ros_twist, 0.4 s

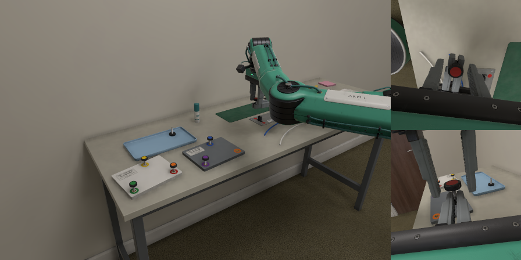R 750 244 146, 17 99 -1, 99 -17 0, 5. L 750 244 173, 0 -1 -100, 99 -16 0, 42. Camera -41 1001 590, 77 -45 -46, -52 -85 -3

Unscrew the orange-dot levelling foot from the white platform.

right_twist: {linear: {x: 0.000, y: 0.000, z: 0.000}, angular: {x: 0.00, y: 0.00, z: 0.00}}
right_gripper: {position: 0.004}
left_twist: {linear: {x: -0.002, y: 0.010, z: 0.041}, angular: {x: -0.01, y: 0.00, z: -0.11}}
left_gripper: {position: 0.042}
